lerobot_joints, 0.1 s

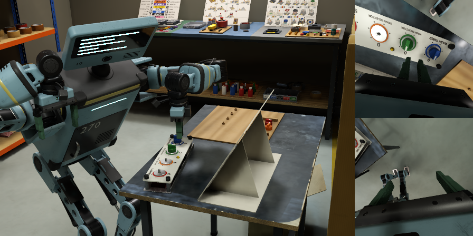R joints 160 69 -81 126 -53 115 -114, 337 -317 264, 0 -1 -100, 0 -100 1, 109. L joints 132 38 -83 122 -80 97 119, 425 135 109, 0 1 -100, -56 83 1, 19. Torso joints 264. Base. Camera 1451 -956 776, -64 67 -37, 74 68 -4
{"right_j1.pos": 160.2, "right_j2.pos": 69.3, "right_j3.pos": -80.5, "right_j4.pos": 125.6, "right_j5.pos": -53.0, "right_j6.pos": 115.3, "right_j7.pos": -114.4, "right_grip.pos": 99, "left_j1.pos": 132.1, "left_j2.pos": 38.0, "left_j3.pos": -82.8, "left_j4.pos": 121.7, "left_j5.pos": -80.1, "left_j6.pos": 97.3, "left_j7.pos": 118.5, "left_grip.pos": 17, "t1.pos": 264.3, "forward.pos": 0.0, "left.pos": 0.0, "turn_left.pos": 0.0}

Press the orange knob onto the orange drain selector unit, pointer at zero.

{"right_j1.pos": 160.1, "right_j2.pos": 69.4, "right_j3.pos": -80.6, "right_j4.pos": 125.7, "right_j5.pos": -53.1, "right_j6.pos": 115.2, "right_j7.pos": -114.5, "right_grip.pos": 99, "left_j1.pos": 133.0, "left_j2.pos": 45.8, "left_j3.pos": -83.3, "left_j4.pos": 121.3, "left_j5.pos": -79.7, "left_j6.pos": 98.0, "left_j7.pos": 117.9, "left_grip.pos": 19, "t1.pos": 265.5, "forward.pos": -0.1, "left.pos": 0.2, "turn_left.pos": 0.0}
